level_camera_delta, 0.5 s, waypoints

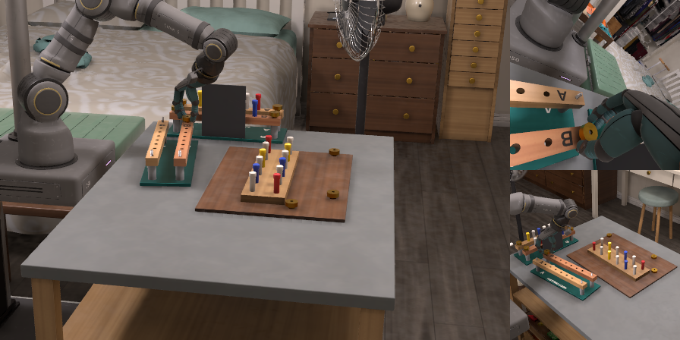R -152 582 1974, 0 100 1, -69 -1 72, 28, tips 12 19 104, 18 60 105, 4 60 105. Base. Camera 662, 1 34 94, 100 -2 0

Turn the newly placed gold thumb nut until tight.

R500500501499585501478t501507499i499495499m500496499 B500500500
